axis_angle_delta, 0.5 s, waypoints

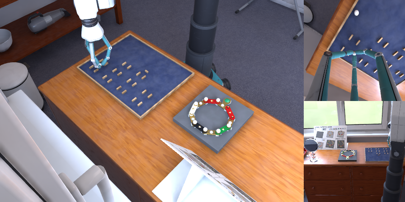R 123 -599 43, 1 0 -100, 88 47 1, 8, tips 0 -11 199, 9 5 199, -9 5 199. Base. Camera 998 -736 837, -58 24 -78, 42 91 -3

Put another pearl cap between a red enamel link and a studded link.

position: 9.5 6.9 3.3; rotation: 0.38 0.92 0.11 0.6; gripper: 0.0; thumb: 0.0 1.0 -0.4; index: -1.3 -0.8 -0.5; middle: 1.3 -0.7 -0.5
base: 0.0 -0.1 -0.1
